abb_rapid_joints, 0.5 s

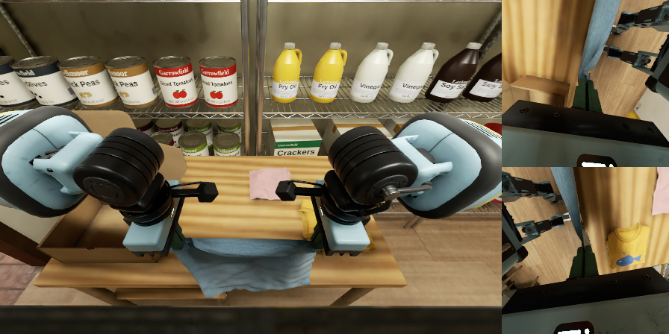R joints 95 40 -79 138 -88 97 8, 277 -131 1074, 2 3 -100, 100 0 2, 2. L joints 104 43 -88 139 94 -89 6, 276 143 1072, 3 -3 -100, -100 1 -3, 2. Torso joints 509. Base. Head 0 44. Camera 106 0 1438, 72 0 -69, 0 -100 0
T_ROB_R: MoveAbsJ [95.2,39.7,-78.9,138.2,-87.6,96.5,8.3], vmax, fine, tool0;
T_ROB_R: g_MoveTo 2.0;
T_ROB_L: MoveAbsJ [104.0,43.3,-88.1,139.4,94.0,-89.1,5.8], vmax, fine, tool0;
T_ROB_L: g_MoveTo 2.2;
Set_torso [509.4];
Set_base [0.0,0.0,0.0];
Set_head [0.1,44.0];

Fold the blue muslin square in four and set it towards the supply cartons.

T_ROB_R: MoveAbsJ [95.0,40.1,-80.1,134.0,-96.6,96.1,2.7], vmax, fine, tool0;
T_ROB_R: g_MoveTo 0.0;
T_ROB_L: MoveAbsJ [104.4,43.5,-90.5,135.3,85.4,-87.8,1.5], vmax, fine, tool0;
T_ROB_L: g_MoveTo 3.6;
Set_head [0.1,43.9];
